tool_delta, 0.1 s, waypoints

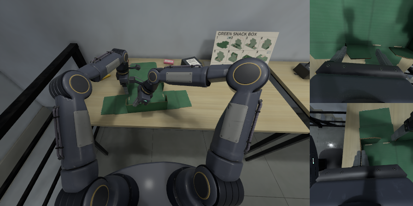R -109 531 408, -55 84 -5, -10 0 100, 2. L -183 563 573, -1 100 2, 10 2 -100, 91. Base. Head -5 52. Camera 614, 0 79 61, 100 0 0

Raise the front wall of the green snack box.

R495502507499499501498 L501532469488500501498 B500500500 E503501
